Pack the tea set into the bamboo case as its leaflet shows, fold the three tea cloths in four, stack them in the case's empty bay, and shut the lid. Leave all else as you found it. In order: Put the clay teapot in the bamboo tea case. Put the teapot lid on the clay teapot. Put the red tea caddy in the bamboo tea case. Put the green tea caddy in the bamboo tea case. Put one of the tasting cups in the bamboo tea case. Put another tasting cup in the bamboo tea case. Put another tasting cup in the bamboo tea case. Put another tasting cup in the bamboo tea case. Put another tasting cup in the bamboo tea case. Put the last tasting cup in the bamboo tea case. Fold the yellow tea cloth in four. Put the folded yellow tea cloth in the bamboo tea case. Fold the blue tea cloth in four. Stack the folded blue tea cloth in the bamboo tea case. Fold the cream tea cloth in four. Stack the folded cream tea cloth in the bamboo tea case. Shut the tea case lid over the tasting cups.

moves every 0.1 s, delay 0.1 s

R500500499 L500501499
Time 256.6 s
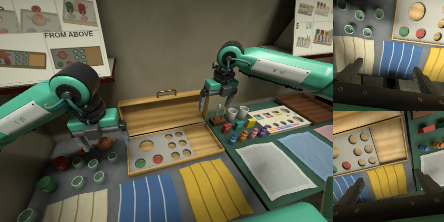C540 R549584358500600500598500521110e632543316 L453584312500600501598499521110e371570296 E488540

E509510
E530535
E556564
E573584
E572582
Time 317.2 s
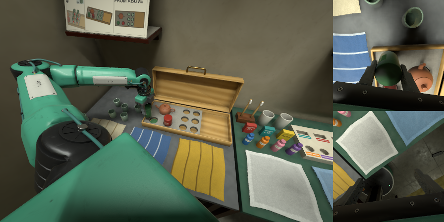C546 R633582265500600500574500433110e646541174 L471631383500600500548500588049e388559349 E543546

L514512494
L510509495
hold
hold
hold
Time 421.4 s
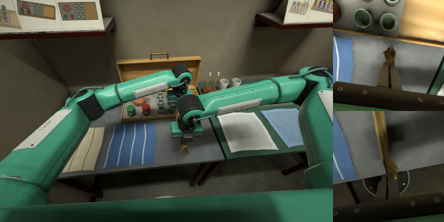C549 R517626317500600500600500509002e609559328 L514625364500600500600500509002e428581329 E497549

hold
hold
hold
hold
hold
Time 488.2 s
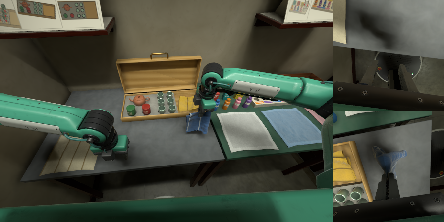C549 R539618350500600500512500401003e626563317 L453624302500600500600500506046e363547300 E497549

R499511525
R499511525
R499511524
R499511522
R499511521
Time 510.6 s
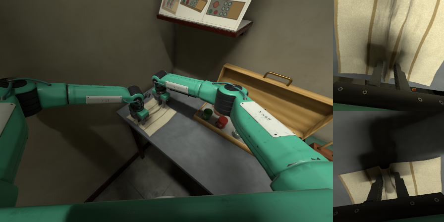C549 R490654398500600500576500435025e558580337 L462653366500600501576501435025e389563321 E497549

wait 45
R500502499500500500493 L500505498499500500493
hold
L500505499500500500493
R501502499499500500504
L500505498500500500497
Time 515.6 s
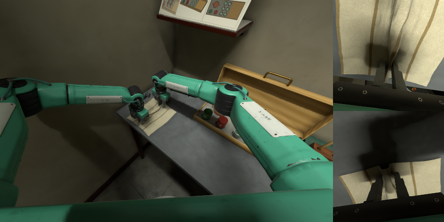C549 R490654398500600500576500435019e558580337 L462653366500600500576500435015e389563321 E497549

R500502500500500500493
hold
hold
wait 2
R501502499500500500496 L500505499500500500496
hold
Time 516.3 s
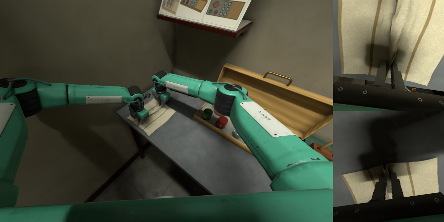C549 R490654398500600500576500435012e558580337 L462653366500600500576500435012e389563321 E497549

R500502499500500500497 L500505498499500500497
R500502499
R500502499500500500497
L499505498500500500500
hold
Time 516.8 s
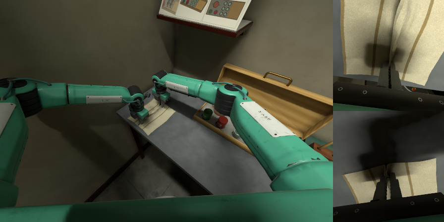C549 R490653398500600500576500435008e558580337 L462653366500600500576500435002e389563321 E497549

hold
R501498499 L500500499
R501492499 L500495499
R500484500 L500486499
R500478499 L500478498e498485500
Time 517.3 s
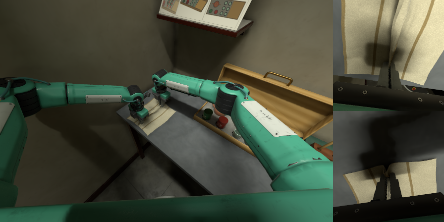C549 R491652398500600500576500435008e559579337 L462652366500600500576500435002e389563320 E497549

R501475499 L500475499
R501476499 L501475499
R501475500 L501475499
R501476498 L500476498
R501476498 L501476498
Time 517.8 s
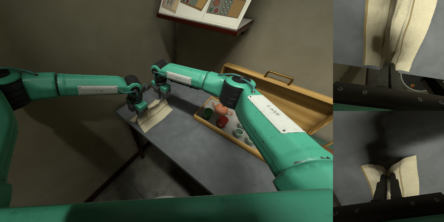C549 R491639398500600500576500435008e562573338 L462639365500600500576500435002e387554319 E497549

R501476498 L501476499
R502477498 L501475499
R502477499 L501477498
R501482498 L502482498
R500487499 L501488499
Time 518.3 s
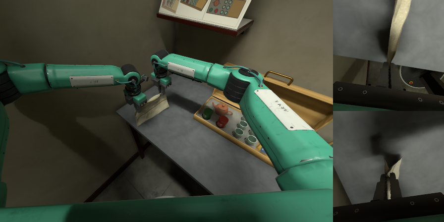C549 R491626398500600500576500435008e564566339 L463626365500600500576500435002e385548318 E497549

R500494499 L500494499
hold
hold
hold
hold
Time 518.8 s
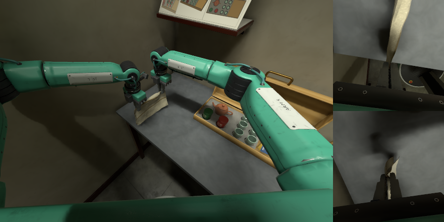C549 R491623398500600500576500435008e564564339 L463622365500600500576500435002e385547318 E497549

hold
hold
hold
L501500499
hold
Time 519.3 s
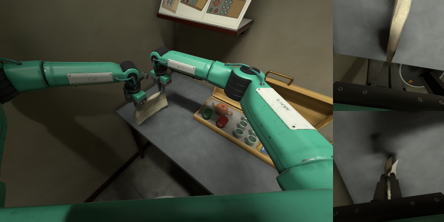C549 R491623398500600500576500435008e564564339 L463622365500600500576500435002e385547318 E497549

hold
hold
R503503497501500501500 L502503497502500502500
R506505495503500503500 L505505495503500503500
R510508492505500505500 L510508491505500505500
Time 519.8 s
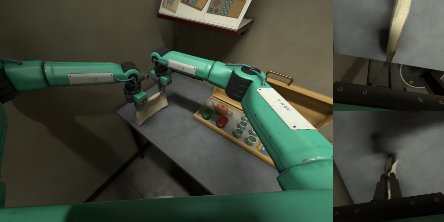C549 R492624397499600501576501435008e565565339 L463623364498600501576502435002e386547318 E497549

R513510490506500507500 L513510489506500507500e516495509
R513513489507500508500 L513513488507500508500e519493510
R513513489507500508500 L512513489507500508500e520496510
R512515488506500507500 L511515489506500507500
R512514490506500507500 L511514489506500507500
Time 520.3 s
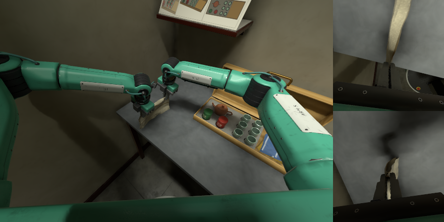C549 R497629393488599511575517436008e582570337 L469629360487599511575517436002e393545322 E497549

R512515489506500507500 L511514489506500507500
R512514489506500507497 L512514489506500508500
R512514489506500507500 L512514489506500508500
R512514490506500507500 L512514489506500507500
R512514489506500507500 L511513489506500507500
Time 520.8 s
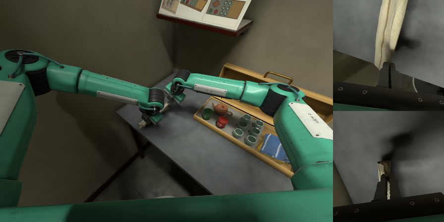C549 R504637387474594523571534439006e598576331 L475636354473594522571535439002e405547327 E497549

R512513489506500507500 L511513489506500507500
R513513489505500506500 L512513488506500506500
R513513488504500505500 L512513488505500505500
R512513488504500505500 L512513488504501505500
R512513488505500505500 L512513488504501505500
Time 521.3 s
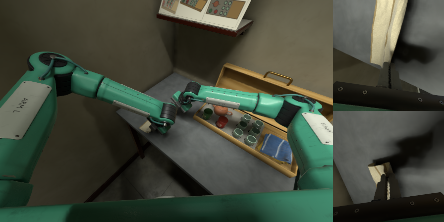C549 R510644382464588531567548443006e611582323 L482643349464588531567548443002e419550331 E497549

R513513488505500505500 L513512488505500505500
R514512488504500505500 L513512488505500505500
R515510487503500504500 L514510487503500504500
R514507487502500502500 L514508487502500502500
R512505489 L512504489501500501500
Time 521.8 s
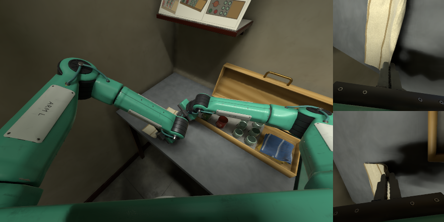C549 R516649376457582537562557446006e621587314 L488648344457583537563556446002e433556333 E497549

R509503492 L508502491
R505502495 L505501494
R501501498500500500504
L499501499
hold
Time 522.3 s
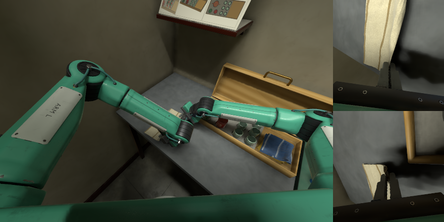C549 R520650373456582537562557447007e625587311 L492649340457582538562557447002e438557333 E497549

hold
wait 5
R499500499500500500510 L499500499500500500510
R499499499500500500514 L499499499500500500519
R499497499 L499497499
R499495499500500500507 L499496499500500500507
